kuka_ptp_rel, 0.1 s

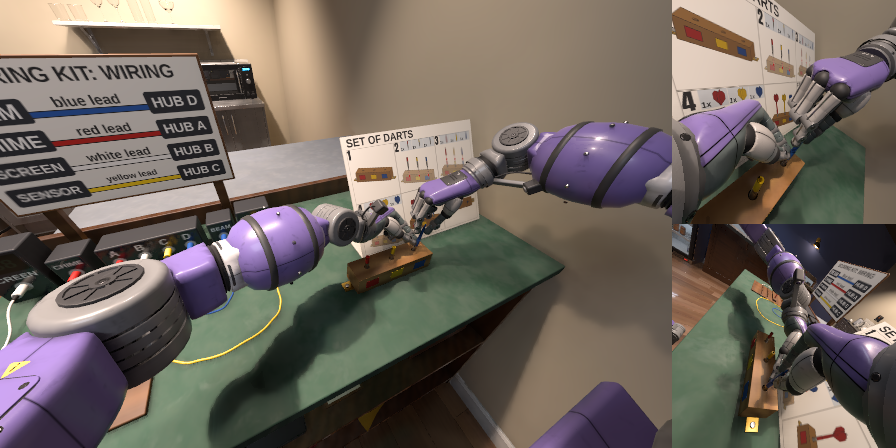R joints 140 85 -117 89 140 -70 -79, 443 -373 111, 6 19 -98, 31 93 20, 2, tips 15 35 125, 16 59 126, 6 44 70, -10 41 63. L joints 103 -11 -93 63 94 -22 48, 454 -359 77, -46 -67 -58, -83 56 0, 0, tips 12 -44 124, 17 -51 125, 6 -44 67, -10 -41 60. Torso joints 415. Base. Head -24 38. Camera 171 -35 428, 72 -32 -62, -41 -91 0

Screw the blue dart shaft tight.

R: GRIP(0.4)
R: SET_thumb({thumb_x -3.2, thumb_y 2.3, thumb_z 0.0})
R: SET_index({index_x 2.4, index_y -2.0, index_z 0.0})
